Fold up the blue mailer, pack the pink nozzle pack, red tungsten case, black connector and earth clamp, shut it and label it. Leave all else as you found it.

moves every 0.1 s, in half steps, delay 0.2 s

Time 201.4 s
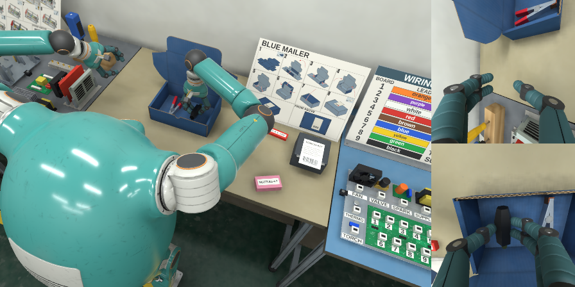C554 R492715447500600500407500536022t500480645i512519646m488519647e539663389 L417687477546574549473564428034t500526645i512475647m488475646e321634419

R499536497
R498520499
R500512500
R502514501t500512496i500491497m500491497
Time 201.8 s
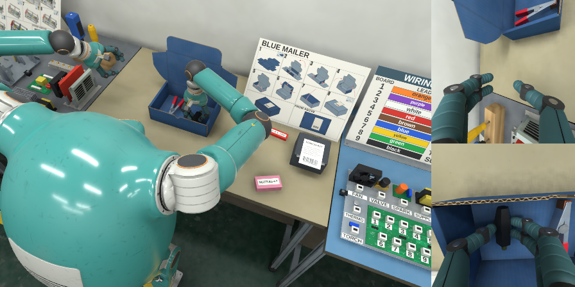C554 R492723447500600500407500536022t500480645i512519646m488518646e538667388 L417687477546574549473564429034t500526645i512475647m488475646e321634419

Rt500504499i500497499m500497500
R502510501t500499500i500501500m500501501
Rt500498500i500502500m500503501
Rt500498499i500504500m500504500
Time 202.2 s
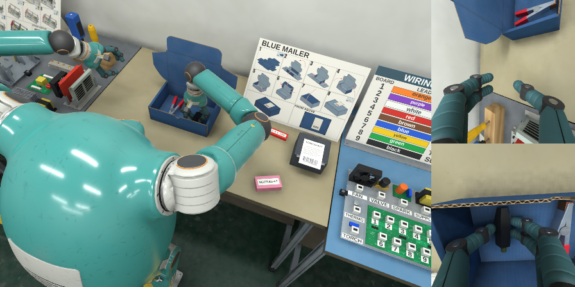C554 R492724447500600501407499536024t500478646i512520646m488518646e538667388 L417687477546574549473564429034t500526645i512475647m488475646e321634419

Rt500498500i500505500m500505500
Rt500496500i500506500m500507500
R502500501t500495500i500504500
hold
